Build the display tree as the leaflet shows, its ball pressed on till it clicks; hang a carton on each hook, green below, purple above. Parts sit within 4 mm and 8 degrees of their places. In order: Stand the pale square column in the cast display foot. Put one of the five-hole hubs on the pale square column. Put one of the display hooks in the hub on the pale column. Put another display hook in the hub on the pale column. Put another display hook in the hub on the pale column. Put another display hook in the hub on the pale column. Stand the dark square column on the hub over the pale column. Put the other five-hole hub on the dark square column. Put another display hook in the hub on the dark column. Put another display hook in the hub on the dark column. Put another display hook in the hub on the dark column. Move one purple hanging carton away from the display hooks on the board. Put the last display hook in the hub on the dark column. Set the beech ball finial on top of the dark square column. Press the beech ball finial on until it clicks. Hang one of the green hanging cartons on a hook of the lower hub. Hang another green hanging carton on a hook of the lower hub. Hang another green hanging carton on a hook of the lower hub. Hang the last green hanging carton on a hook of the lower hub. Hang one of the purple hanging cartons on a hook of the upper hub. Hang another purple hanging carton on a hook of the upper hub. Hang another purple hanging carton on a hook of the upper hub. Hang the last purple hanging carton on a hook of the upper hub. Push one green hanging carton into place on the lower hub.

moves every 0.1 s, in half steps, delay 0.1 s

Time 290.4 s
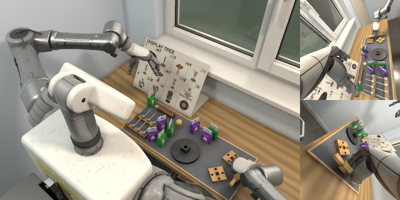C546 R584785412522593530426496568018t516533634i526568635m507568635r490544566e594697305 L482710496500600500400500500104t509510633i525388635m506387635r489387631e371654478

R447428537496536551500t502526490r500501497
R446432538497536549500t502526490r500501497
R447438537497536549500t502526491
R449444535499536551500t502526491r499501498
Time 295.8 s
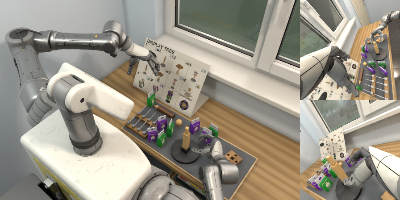C546 R541766436433555551557494582055t513515634i526587635m507586635r489543570e548745302 L482710496500600500400500500104t509510633i525388635m506387635r489387631e371655478

R530518464486466452500t498490500i500510500m500510500
R530518464486466452500i500506500
R530518464486466452500
R530518464484466450500
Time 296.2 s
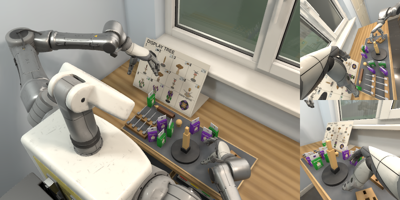C546 R550772427452584526528486595081t511503634i526599635m507599635r489544571e570730301 L482710496500600500400500500104t509510633i525388635m506387635r489387631e371655478

R527520464484466450500
R527522464486466452500
R527522464484466453500
R521530469486472459500
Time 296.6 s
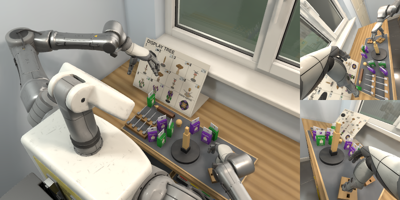C546 R556777420478597510502491600081t511502634i526600635m507600635r489544571e578723302 L482710496500600500400500500104t509510633i525388635m506387635r489387631e371655478

R516538476490478469500
R508528485494488484500
hold
hold
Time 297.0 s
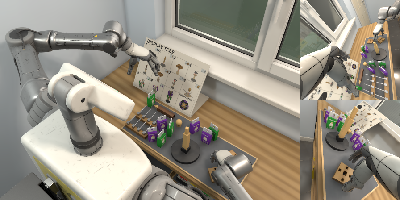C546 R561784415500600500485500599081t511502634i526600635m507600635r489544571e580720304 L482710496500600500400500500104t509510633i525388635m506387635r489387631e371654478

R499498498500500500500
hold
hold
R499514498
R499530498
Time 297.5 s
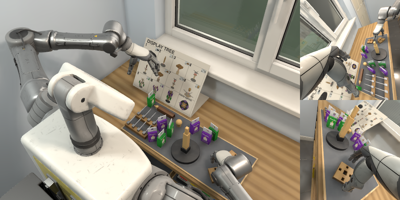C546 R561784415500600500485500599081t511502634i526600635m507600635r489544571e580720304 L482710496500600500400500500104t509510633i525388635m506387635r489387631e371654478

R497534497
R499528496
R500516497
hold
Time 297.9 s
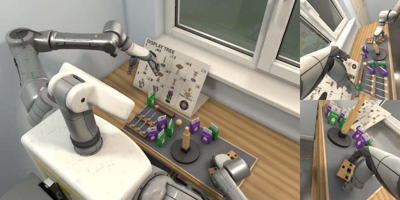C546 R561791414500600500485500599081t511502634i526600635m507600635r489544571e578723304 L482710496500600500400500500104t509510633i525388635m506387635r489387631e371654478

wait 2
Rt500502500i500496500m500497500
Rt501504500i500495500m500495500
Ri500495500m500495500
Rt501504500i500495500m500495500
Rt501504500i500495500m500495500
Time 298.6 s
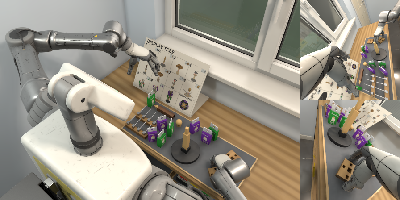C546 R561791414500600500485500599074t511505634i526595635m507596635r489544571e578723304 L482710496500600500400500500104t509510633i525388635m506387635r489387631e371655478

Rt501504500i500495500m500495500
Rt501504500i500495500m500495500
Rt501504500i500495500m500495500
Rt500499500i500499500m500495500
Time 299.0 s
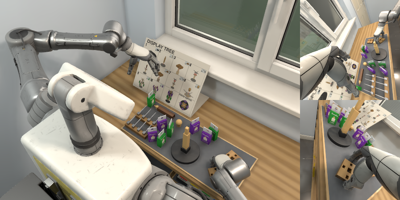C546 R561791414500600500485500599063t512509634i526588635m507589636r489544571e578723304 L482710496500600500400500500104t509510633i525388635m506387635r489387631e371655478

Rt500508500i500497500m500497499
Rt501517499i499493500m500494499r500500497
Rt502525497i499490499m500492498
R499480498t501523498m500491498r500500497
R499450498t501523497i499487498m500488497r500500497
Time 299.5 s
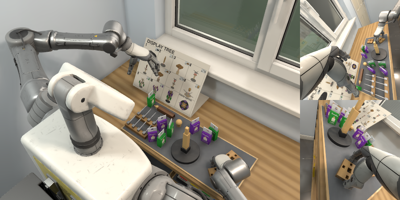C546 R561791414500600500485500599061t512511634i526588636m507588635r489544568e578723304 L482710496500600500400500500104t509510633i525388635m506387635r489387631e371655478

R492422506500494500500t501523497r500500497
R480404520500486500500t501523497r500500497
R467396533500480500500t501524497i499488499m499489498r500501497
R461396538500476500500t501524497r500501497
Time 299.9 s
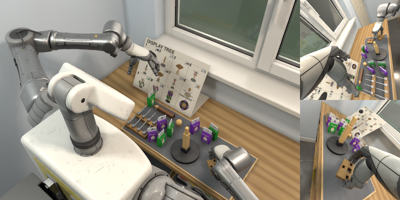C546 R558774417500600500478500598060t512511634i526587635m507588635r489544565e583717306 L482710496500600500400500500104t509510633i525388635m506387635r489387631e371654478

R455400543498472501500t501524497r500501497
R452404549498468501500t501523497
R446410554498466501500t501523497r500501498
R441416558498462501500t501523497
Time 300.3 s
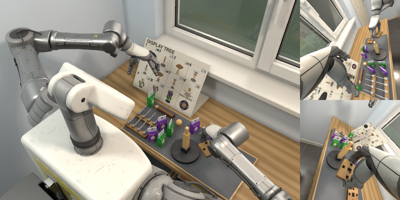C546 R549753427501600500458500591060t512511634i526588635m507588635r489545561e591706320 L482710496500600500400500500104t509510633i525388635m506387635r489387631e371654478

R434430564498458501500t501523497r499502499
R427448572500454503500t501523497
R432474568501458502500t501523497
R444502555500466500500t501523497
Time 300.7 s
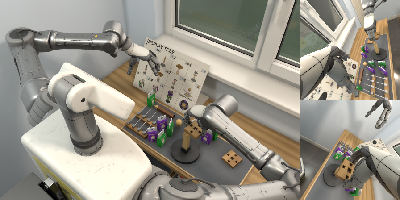C546 R534741442500600499432501573060t512511634i526588635m507588635r489547560e592695344 L482710496500600500400500500104t509510633i525388635m506387635r489387631e371654478

R463514534500476500500t501523497
R485508513t501523497
Rt501523497
Rt501523497
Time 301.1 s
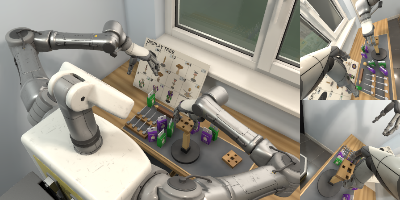C546 R528743449501600499422501563060t512511634i526588635m507588635r488547560e588694357 L482710496500600500400500500104t509510633i525388635m506387635r489387631e371654478

R500498497501500502500t501523497m500489498
Rt501523497
Rt501523497
Rt501523497
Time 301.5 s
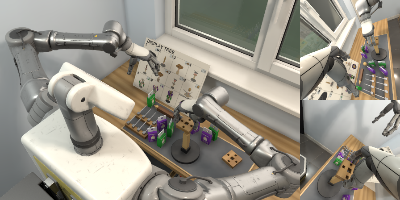C546 R528743449500600499422501563060t512511634i526588635m507588635r488547560e588694356 L482710496500600500400500500104t509510633i525388635m506387635r489387631e371654478

Rt501523497
R500498494t501523497
Rt501523497
Rt501523497
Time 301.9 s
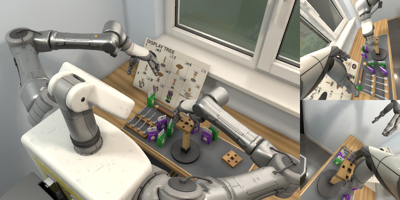C546 R528743448500600499422501563060t512511634i526588635m507588635r488547560e588694356 L482710496500600500400500500104t509510633i525388635m506387635r489387631e371654478

R502500496500502500500t501523497
R504502492500504500500t501523497
R504506489500506500500t501523497
R502508490t501523497
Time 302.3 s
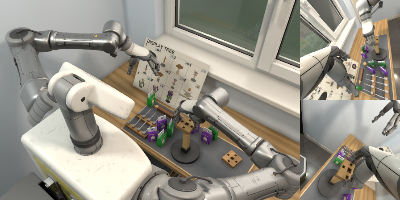C546 R528744448500600499424501564060t512511634i526588635m507588635r488547560e588695355 L482710496500600500400500500104t509510633i525388635m506387635r489387631e371654478

R502512493500502500500t501523497
R502520496t501523497
R500526497t501523497
R500528497t501523497
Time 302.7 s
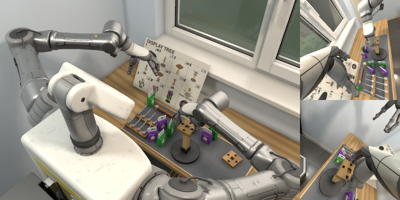C546 R529748447500600499425501566060t512511634i526588635m507588635r488547560e588697354 L482710496500600500400500500104t509510633i525388635m506387635r489387631e371654478

R499528496t501523497
R500528497t501523497
R500524497t501523497
Rt501523497
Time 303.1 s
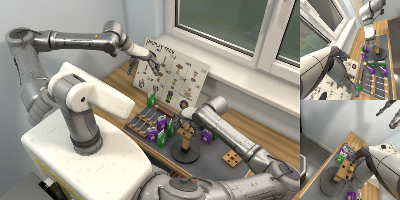C546 R529754447500600499425501566060t512511634i526588635m507588635r488547560e586700353 L482710496500600500400500500104t509510633i525388635m506387635r489387631e371654478

Rt501523497
R500500497t501523497
Rt501523497
Rt501523497 Lm500501500
Rt501523497 Li498500500m499513501r500507501
Rt501523497 Li495500500m499546486r499535497
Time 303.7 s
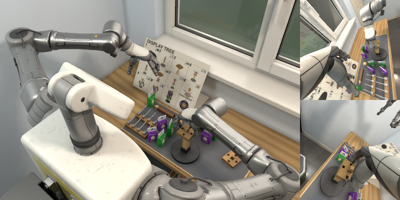C546 R528755447500600499425501566060t512511634i526588635m507588635r488547560e586701353 L482710496500600500400500500104t509510633i524388635m506391636r489388632e371654478

Rt501523497 Li493500500m499557464r500565471
Rt501523497 Li494500499m501547451r500558448
Rt501523497 Lm501521463r503530446
Rt501523497 Lm501506484r501506468
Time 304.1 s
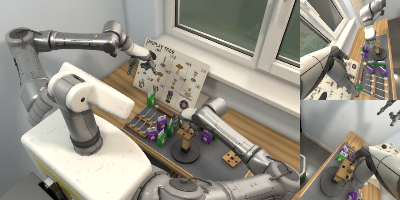C546 R528755447500600499425501566060t512511634i526588635m507588635r488547560e586701353 L482710496500600500400500500072t509510633i517391635m506452589r489456583e371654478

Rt501523497 Lm501502493r500500490
Rt501523497 Lm500500495r500500497
Rt500513499i499493499m500494499 L499500496t501495501i499500500r500500499
R503498495t500501500i500499500m500499500 L498508494500502500500t501492501i499504500
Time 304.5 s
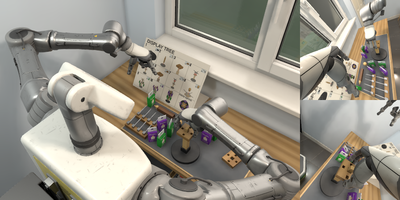C546 R528755447500600499425501566060t512511634i526588635m507588635r488547560e586701353 L482710496500600500400500500071t509510633i517392636m507453581r489456572e371654478

Rt500499500i500501500m500501500 L495516494500504500500t502489501i500507500
L494520492500508500500t502489500i500509500
Rt500500499i500501500m500501500 L494524492501510502500t501491500i500509500
Rt500499500i500501500m500501500 L492532491501510502500t502491500i500510500
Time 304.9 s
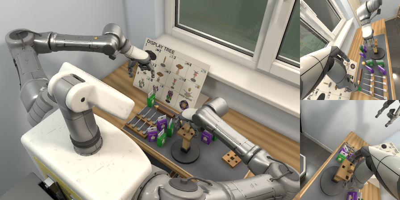C546 R529755447500600499425501566064t512509634i526589635m507589635r488547560e586701353 L481714495500600500400500504053t511497634i516401636m506453580r489456572e370655478

R499488496t499496500i500505500m500505500 L491536489502510499500t502491500i500509500
R497466497t499493500i500509500m500509500r500498505 L488538489502512499500t502490500i500509500
R506446492500504500500t499494500i500509500m500509500r501497507 L488538489500512500500t502491500i500509500
R527438480500510500500t500497500r501497507e529462481 L488538489500512500500t502491500i500510499
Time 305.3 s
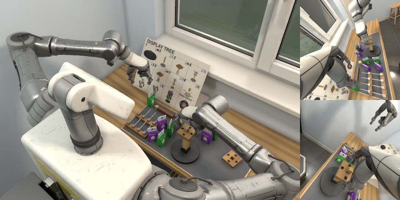C546 R529750447500600499425501566076t511504634i526596635m507596635r488546563e587700353 L479722494500600500401500513036t513485634i516413636m506453580r489456572e369658478

R550438466500516500500r500499506 L488538489500512500500t501492500i500511499
R569442452500522500500 L490538488500514500500t501493500i500511500
R578446444500526500500r500500503 L490538488500514500500t501492500i500510500
R583450443500528500500 L488540489500512500500t502491500i500504500
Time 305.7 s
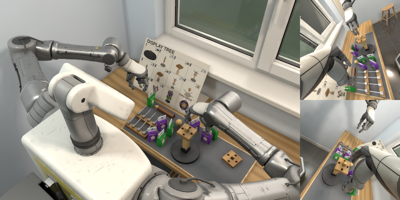C546 R541737439500600500435500576081t511502634i526600635m507600635r489544570e594692344 L476731492500600500403500522020t514476634i516426636m507453580r489456572e369662477

R581450444500528500500 L488540489500512500500t501497500i500504500
R580450443500528500500 L488540489501512502500t501496500i500502500
R581450444500528500500 L488540492501512502500t500493498i501509498m500500499r500500499
R581450444498528501500 L488538492500512500500t500499500i500501500m501500500
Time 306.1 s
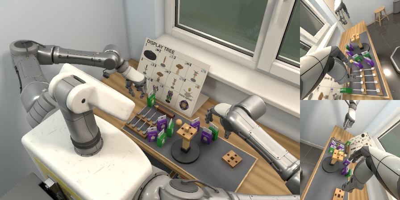C546 R558726428500600501452500588081t511502634i526600635m507600635r489544571e600684325 L474740490500600500405500531012t515470634i517431636m507453580r489456572e369666477

R580450443498528501500 L488538489500512500500t500500501m500500501
R578448444499528498500 L488538489502512499500t500502501m500500501
R575450447499526498500 L488540489502512499500
R571456451500524500500 L487540490500514500500r500500501
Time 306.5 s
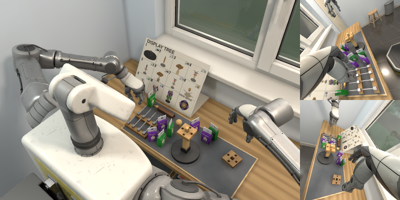C546 R578714415500600500474500597081t511502634i526600635m507600635r489544571e602670304 L471750488501600500409501541010t515468634i517431636m507453581r489456571e369672477

R556466463500518500500 L488540492501514502500
R527482482 L488540492501512502500
L489540491500512500500
R499500498 L488540492500512500500
